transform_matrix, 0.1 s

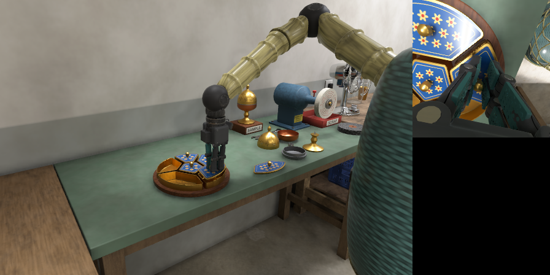R 630 -38 75, 0 0 -100, -94 34 0, 13. Base. Camera 94 673 499, 59 -73 -34, -78 -63 -1
matrix: -0.340 -0.940 0.003 0.630 -0.940 0.340 0.001 -0.038 -0.002 -0.002 -1.000 0.075; gripper: 0.013
base: 0.000 0.000 0.000

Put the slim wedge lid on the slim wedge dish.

matrix: -0.340 -0.940 0.003 0.629 -0.940 0.340 0.002 -0.037 -0.003 -0.002 -1.000 0.071; gripper: 0.000
